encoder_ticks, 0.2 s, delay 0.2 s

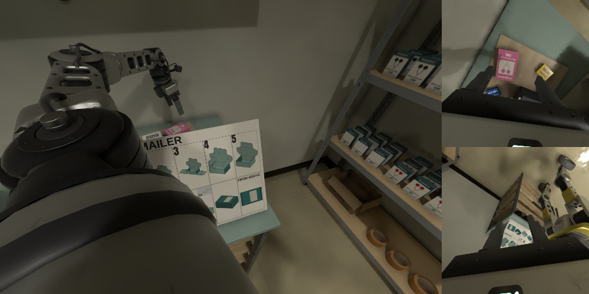R joints 67 54 -47 102 104 -97 100, 430 -200 294, -4 48 -88, -80 -54 -26, 50. L joints 92 92 -104 52 -75 71 -37, 302 723 159, 20 1 -98, 9 -100 1, 88. Torso joints 480. Base. Head 55 43. Camera 87 68 539, 42 60 -68, 82 -57 0
2809,2662,1517,3206,3231,939,3186,50,3094,3097,862,2641,1193,2859,1622,88,480,0,0,2048,2675,2538

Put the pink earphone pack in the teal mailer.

2809,2662,1517,3205,3231,939,3185,50,3042,3090,813,2572,1280,2815,1548,88,480,0,0,2048,2673,2538
